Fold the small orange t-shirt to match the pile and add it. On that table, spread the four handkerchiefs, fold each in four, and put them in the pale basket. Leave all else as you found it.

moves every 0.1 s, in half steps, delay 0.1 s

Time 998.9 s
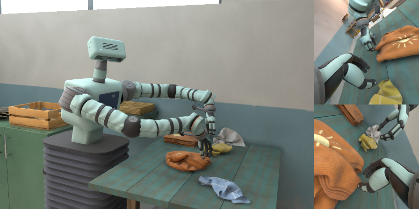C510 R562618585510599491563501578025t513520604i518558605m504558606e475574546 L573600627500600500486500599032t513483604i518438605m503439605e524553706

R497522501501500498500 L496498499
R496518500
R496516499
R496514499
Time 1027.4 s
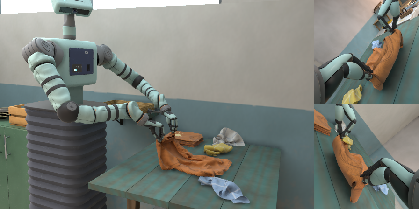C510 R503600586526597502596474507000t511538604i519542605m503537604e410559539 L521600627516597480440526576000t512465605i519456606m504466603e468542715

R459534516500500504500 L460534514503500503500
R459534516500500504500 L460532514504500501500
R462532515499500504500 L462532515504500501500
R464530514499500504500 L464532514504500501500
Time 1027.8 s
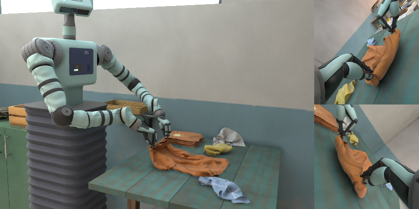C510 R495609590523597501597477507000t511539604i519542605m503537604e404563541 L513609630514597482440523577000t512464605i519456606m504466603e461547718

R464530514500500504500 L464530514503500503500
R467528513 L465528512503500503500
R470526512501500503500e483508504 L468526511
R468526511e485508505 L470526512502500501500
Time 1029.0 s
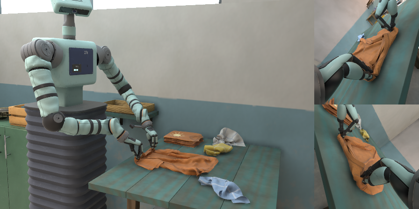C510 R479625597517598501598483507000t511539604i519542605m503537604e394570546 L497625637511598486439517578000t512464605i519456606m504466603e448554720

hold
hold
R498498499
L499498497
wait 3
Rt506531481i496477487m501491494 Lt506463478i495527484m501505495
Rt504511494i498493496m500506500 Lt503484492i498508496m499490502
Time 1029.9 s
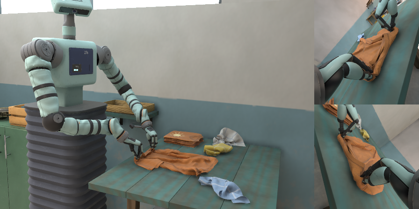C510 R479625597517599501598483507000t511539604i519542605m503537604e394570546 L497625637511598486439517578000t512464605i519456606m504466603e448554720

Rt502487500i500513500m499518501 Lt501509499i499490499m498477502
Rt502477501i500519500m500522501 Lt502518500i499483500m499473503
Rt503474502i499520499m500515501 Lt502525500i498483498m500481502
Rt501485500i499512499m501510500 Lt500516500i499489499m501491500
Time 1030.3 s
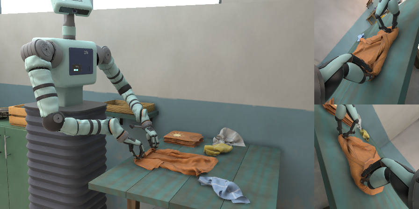C510 R479625597517599501598483507018t513524604i519556606m503555605e394570546 L497625637511598486439517578018t513474605i518443606m502443606e448554720

Rt500495500i499503500m500505500 Lt500506500i499497500
hold
Rt500501500 Li500501500
Rt500501500
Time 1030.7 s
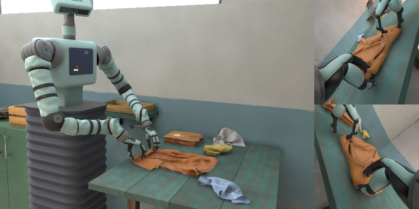C510 R479625597517599501598483507034t513516604i517562605m503562605e394570546 L497625637511598486439517578034t513484605i517438605m503438605e448554720

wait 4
R498494499 L496494499
R496492500499500502500 L496492500502498501500
R494486500499500504500 L496486500503496503500
R494478500500500506500 L496478500505494504500
R496470499499498508500 L497468501507492505500
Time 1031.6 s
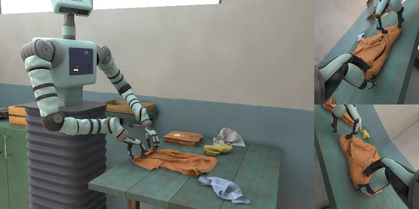C510 R478623597515599501599485507033t513516604i517562605m503562605e394569546 L496623637509599488437515576034t513484605i517438605m503438605e448554721

R497462497500496506500 L499462502507490505500
R508452486500490504500e521482468 L511450498505486504500
R522434470500484504500e537466448 L530434490501478503500
R536426456499480504500 L548428482502474501500
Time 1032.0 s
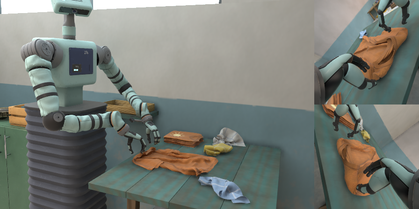C510 R479614595510599501599490513033t513516604i517562605m503562605e398565539 L498613638507600493430510570034t513484605i517438605m503438605e450553721

R549430446499478502500 L561430476502474501500
R554446444501478503500 L566446474502474501500e539506460
R553466448502480501500 L565468472501472498500e535512449
R551482451500484500500 L563482471499474497500
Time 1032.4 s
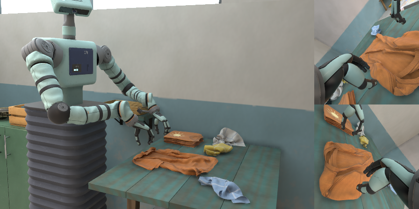C510 R491601583508600502595491529033t513516604i517562605m503562605e409553527 L513601633507600495416509554034t513484605i517438605m503438605e457554712

R551488451500484500500 L565486470500474496500
R556490451500484500500 L569490467500474496500
R558490450500486500500 L574490464500474496500
R561492449500486500500 L581492463500474496500
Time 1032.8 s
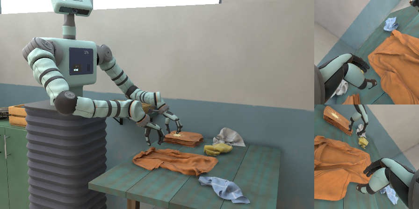C510 R503599573507600503591492540033t513516604i517562605m503562605e418542524 L528599626510599496407511536034t513484605i517438605m503438605e464557697

R565492448501484498500 L584494460500474496500
R559492452501486498500 L577496463500478496500
R546494464501490498500 L558496471500482496500
R527496480498494499500 L534494483500488496500
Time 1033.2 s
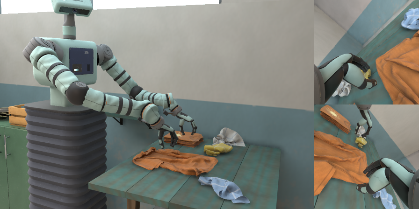C510 R517598562507600505586491550033t513516604i517562605m503562605e428536530 L547598617512599498403512519034t513484605i517438605m503438605e472554680

R507496492498498499500 L513496494
hold
hold
hold
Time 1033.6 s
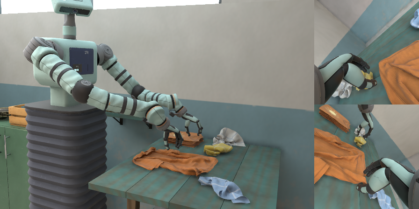C510 R520598560507600505585491551033t513516604i517562605m503562605e429536531 L550598616514599498402514515034t513484605i517438605m503438605e473554677

R497496501 B504502500
B514508500
B527516500
B534520499
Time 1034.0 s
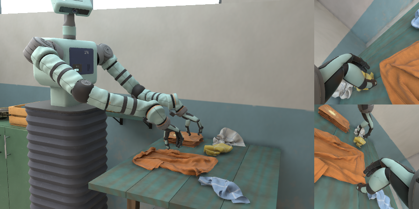C510 R523597560508600505585491551033t513516604i517562605m503562605e436536532 L553597616514599498402515515034t513484605i517438605m503438605e480554678

B534520499
B526515500
B513507500
hold
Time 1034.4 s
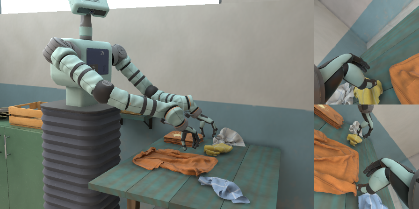C510 R542600562506600504586493551033t513516604i517562605m503562605e448536533 L573600618512599498402512515034t513484605i517438605m503438605e492554680

hold
hold
hold
hold
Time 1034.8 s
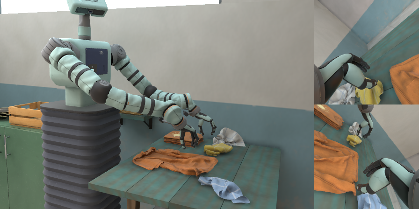C510 R537597561508600505585491551033t513516604i517562605m503562605e448536533 L567597617515599498402515516034t513484605i517438605m503438605e492554679

hold
hold
hold
hold
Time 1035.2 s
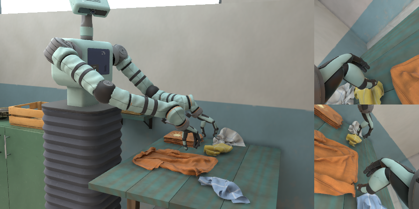C510 R540599562507600504586492551033t513516604i517562605m503562605e448536533 L571599618513599498402513516034t513484605i517438605m503438605e492554679

hold
R497496501
L503498499
Re501506496 Le504508500
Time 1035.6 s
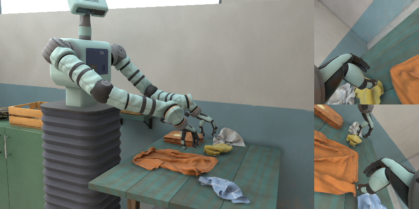C510 R539598562507600504585491551033t513516604i517562605m503562605e448536533 L569598618514599498402514516034t513484605i517438605m503438605e492554679

Re502510490 Le504516501
Re502512488 Le504520501
R496492499e502510488 Le506518502
Re502514488 L497494501e506520502
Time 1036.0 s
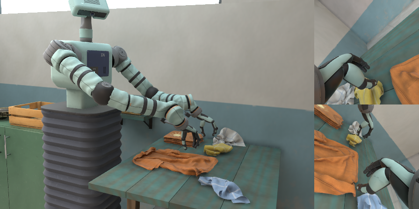C510 R539598562507600504586491551033t513516604i517562605m503562605e448538530 L570598617514599498402514516034t513484605i517438605m503438605e493558680

R497494501e503516486 L497494501e506524500
Re504516484 Le508526501
Re503520482 Le511530500
Re503522482 Le511532500
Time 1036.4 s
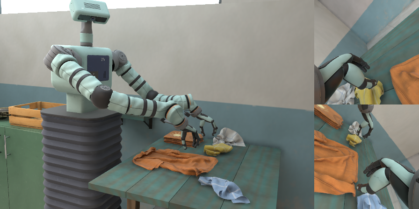C510 R539598562507600504586491551033t513516604i517562605m503562605e448542526 L570598618514599498402514515034t513484605i517438605m503438605e494564681

Re505520481 L498494499e511534498
Re505520481 Le512536496
R497494501e505522481 Le512538496
Re507524481 Le514538497
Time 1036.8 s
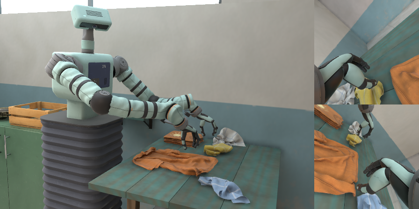C510 R539598562508600504586491551033t513516604i517562605m503562605e449547521 L570598617514599498402514515034t513484605i517438605m503438605e497572681

Re507524481 Le515538495
Re509522482 Le516538493
Re508522484 Le516538491
Re508524484 Le514538491
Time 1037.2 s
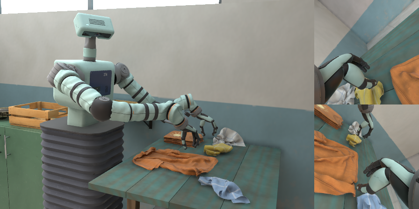C510 R539598562507600504586491551033t513516604i517562605m503562605e450552516 L570598617514599498402514516034t513484605i517438605m503438605e500581680

Re510522485 Le515536489
Re510522485 Le517536489
Re510522485 Le518538488
Re512524485 Le519538484
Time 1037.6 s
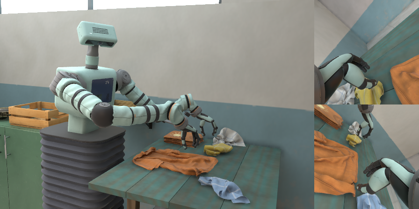C510 R539598562508600504586491551033t513516604i517562605m503562605e452557512 L570598617514599498402514516034t513484605i517438605m503438605e503590678

Re512524485 Le519538484
Re512524485 Le520538482
Re514522486 Le521538480
Re514522486 Le521538478
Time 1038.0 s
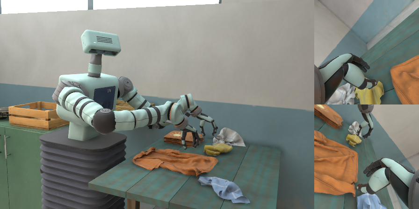C510 R539598562508600504586491551033t513516604i517562605m503562605e454562509 L570598617514599498402514516034t513484605i517438605m503438605e507599674

R497498501e513522488 L497498501e519534478
Re512520492 Le516528481
Re510516495 Le514522482
R497498501e510514495 Le512518485
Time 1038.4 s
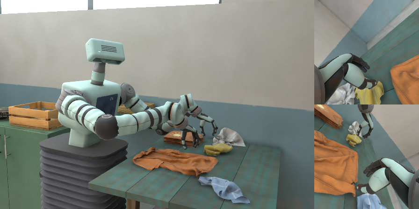C510 R539598562508600504586491551033t513516604i517562605m503562605e456565506 L570598618514599498402514515034t513484605i517438605m503438605e511606670

Re508512497 L496500499e511516487
Le508512490
hold
R497500501 Le503504497
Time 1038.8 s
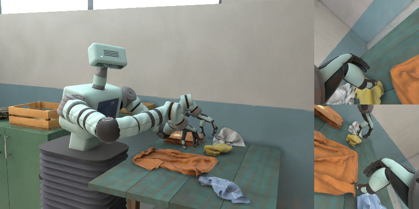C510 R539598562507600504586491551033t513516604i517562605m503562605e457567505 L570598617514599498402514515034t513484605i517438605m503438605e512609667

hold
hold
hold
hold
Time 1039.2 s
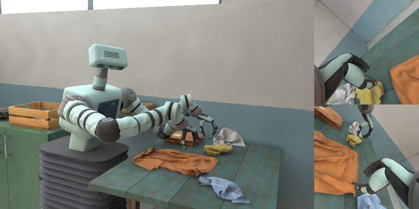C510 R539598562507600504586491551033t513516604i517562605m503562605e457567505 L570598617514599498402514515034t513484605i517438605m503438605e513609667

hold
hold
L497496492500502500500
L493492469498506499500e513484499
L487490439496510499500e526468499
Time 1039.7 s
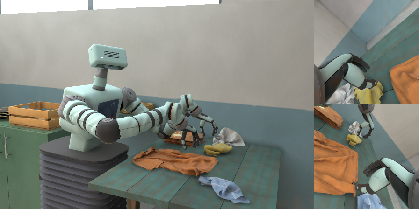C510 R539598562507600504586491551033t513516604i517562605m503562605e458567505 L569597614514599497403514517034t513484605i517438605m503438605e514608666

L479492417496514500500e535454499
L472500406497514503500e540440496
L469512409500510506500e542428497
L471526424500504511500e543416500
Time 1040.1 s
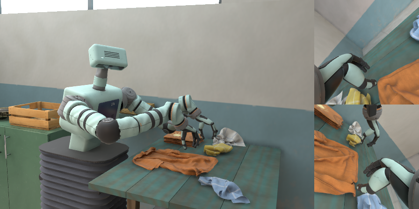C510 R539598562507600504586491551033t513516604i517562605m503562605e458567505 L564598594512599496404513526034t513484605i517438605m503438605e522595665

L485538451501496513500e539410504
L502546484506484513500e534408507
L521546512506474513500e527410508
L537540538503466510500e520416514
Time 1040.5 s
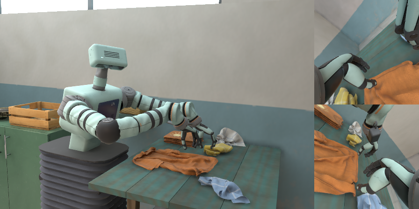C510 R539598562507600504586491551033t513516604i517562605m503562605e457567505 L564609589503600501401503515034t513484605i517438605m503438605e529575667

L545528554500462506500e513424516
L547518561499462504500e508436514
L542506557499466502500e503450510
L530500544498476499500e501468503
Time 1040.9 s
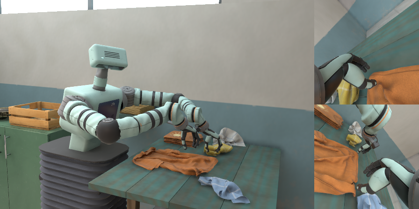C510 R539598562507600504586491551033t513516604i517562605m503562605e457567505 L575614602500600500401500486034t513484605i517438605m503438605e531561671

L515498523498488499500e500486500
L503498508500496500500
L499498502
hold
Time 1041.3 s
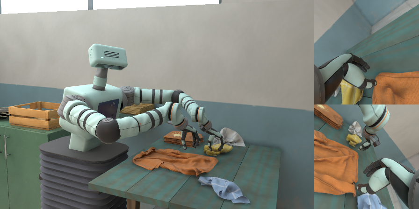C510 R539598562507600504586491551033t513516604i517562605m503562605e457567505 L577614605500600500402500481034t513484605i517438605m503438605e531558671

hold
R504510495498494499500i500499500 L496502500t500499500
R511524489496486500500t500506499i500496499m500498499 L497506501t500494499i500503500m500502500
R517538483496478500500t500502500i500498500m500499500 L497512501t500498500i500501500
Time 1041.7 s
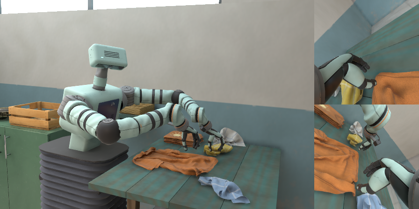C510 R541601561507600503583492556031t513517604i517561605m503562605e458569506 L577615605500600500402500481032t513482604i517438605m503438605e531559671

R524548477494472500500t500505500i500496500m500498500 L497516501t500495499i500503499
R523548479491470501500t500499500i500501500m500500501 L497516501t500501500i501500500
R518546481491470501500 L497514501
R514540486492470499500 L497514501i500499501
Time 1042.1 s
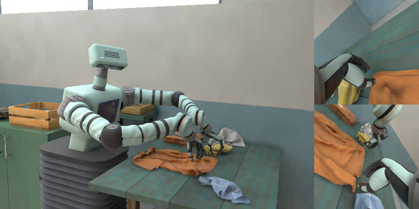C510 R546612556506600499568497573029t513519604i517560605m503561606e461575510 L577619605500600500402500481028t513480604i518440605m503440605e531561671

R508536490494472500500 L497514501
R502532494494482500500 L497512501
R500528500496490500500 L497510501
R497524501 L497510501
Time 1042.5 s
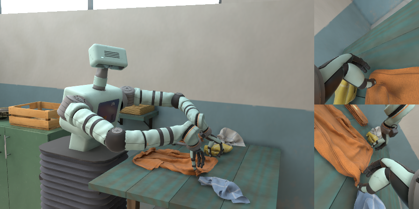C510 R547620554506600496556500583030t513518604i517561605m503561606e464579515 L577623605500600500402500481030t513481604i518439606m503440605e531563671

R497522501 L497512501
R497522501 L497512501
R497520501 L497510501
R498516499 L498510499
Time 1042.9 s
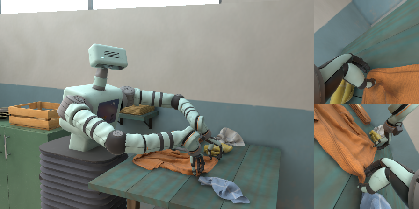C510 R547626554505600496556500583030t513518604i517561605m503561606e464582516 L577626605500600500402500481030t513481604i518439606m503440605e531565671

R498512499 L498510499
R497506501 L497506501
R497504501 L497502501
L497502501
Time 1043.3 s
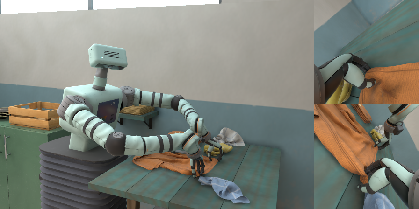C510 R548628554506600496556500583030t513518604i517560605m503561606e464583516 L577628605500600500402500481029t513481604i518439606m503440605e531566670

Ri501501501 Lt499501501
Lt499502501
hold
Rt500502501i501499501m500496500 Lt499498500i500504500m500503500
R497504501t500504500i500496500m500494499 Lt500495500i500506500m500505500
R499504502t500504500i500495500m500494499 L497502501i500506500m500505500
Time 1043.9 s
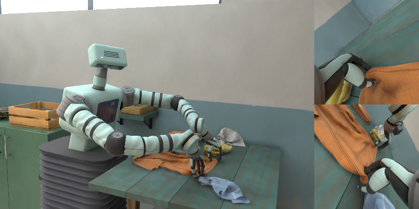C510 R548628554506600497556499583027t513519604i518559605m503559606e464583517 L577628605500600500402500481026t513480605i518442606m503441605e531566670

R499504502t500505500i500494500m500494500 L497502501t500495500i500506500m500505500
R499504502m500495500 L497502501t500495500i500506500m500505500
R499504502t500504500i500494500m500495500 L497502501t500495500i500506500m500505500
R499504502t500504500i500494500m500495500 L497502501t500494500i500507500m500505500
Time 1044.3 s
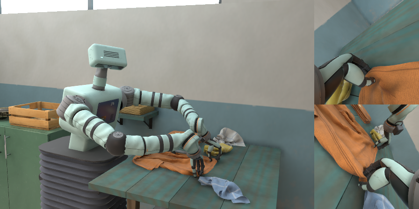C510 R548627555506600497556499583016t513524604i517554606m503552605e464583517 L576628605500600500402500481016t513476605i518449606m503448605e531566670

Rt500504500i500494500m500495500 L496502500t500494500i500507500m500505500
R499504502t500504500i500494500m500495500 Lt500493499i500507499m500505500
Rt499504500i500495500m500495500 L497502501t500493499i500508498m500506500
R500506500t500505500i500499499m500495500 L497502501t500493500i500507498m500506500
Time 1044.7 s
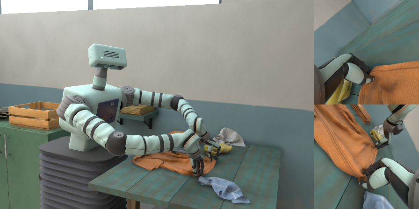C510 R548627556506600497556499583007t513528605i517549606m503546605e465583518 L576628604500600500402500481005t513472605i518456606m503454606e531566670

R500506500t500506500m500494500 L497502501t500498499m500506499
Rt500507499m500494499 Lt500497499i499503499
R498504499t500508499 Lt501482494i498512495m501506497
Rt500508499i500501500 Lt503468485i497521489m501510494
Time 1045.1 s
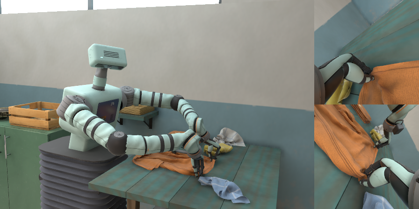C510 R549628556506600497556500583001t512531605i517548605m503540606e465583518 L575628604500600500402500481000t513471605i518458605m503459606e531566670

Rt502517494i500492498m501494497 Lt506459475i495527483m501513491
Rt504530484i499482492m502488493
Rt506539474i498475487m503484490
Rt506538475
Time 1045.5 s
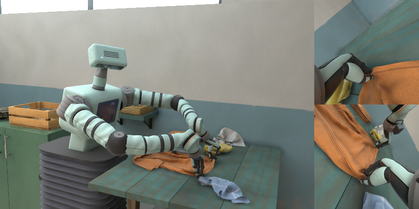C510 R549628556506600496556500583000t513535605i518546605m503540606e465583518 L575628604500600500402500481000t512469605i518459605m504459605e531566670

Lt506461476
R496502499
R496492499502504501500 L499490504501502498500
R495478496504508501500 L499476504501504498500
R494458493508512501500 L498458506501508496500
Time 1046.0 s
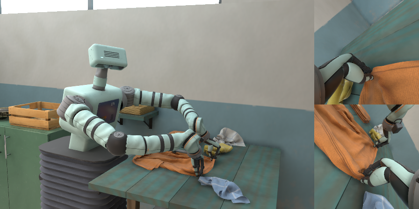C510 R549626555505600498558499581000t513535604i518546605m503539606e464582516 L576626605501600500402501482000t512468605i518459605m504460605e531565671

R490444492510514502500 L495446507500510494500
R488442493508514501500 L495442509500510494500
R490444494506516500500 L496442509502510494500
R491444495507514498500 L497444507500512494500
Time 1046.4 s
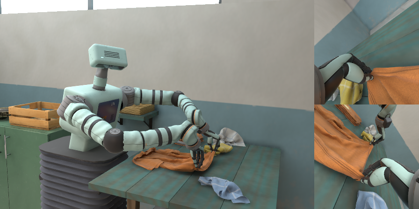C510 R547614554505600503568494574000t513535604i518546605m503539606e461577511 L575614606506600501401506490000t512468605i518459605m504460605e531559676

R491444495505512498500 L495446509500512496500e498470516
R489444496503512497500 L491444512500510496500
R486444497504514495500 L489442513500510496500
R488444498504514495500 L487444512500512494500
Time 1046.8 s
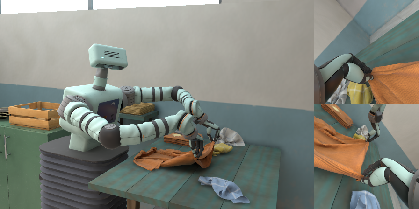C510 R545602553508599506574490566000t513535604i518546605m503539606e458572507 L574602609510600500400510499000t512468605i518459605m504460605e530552682

R488446498503512497500 L487446512500512494500
R488446498503512497500 L486446514500512496500
R488446498504512495500 L483446515500510496500
R486446499504512495500 L482446514500510496500
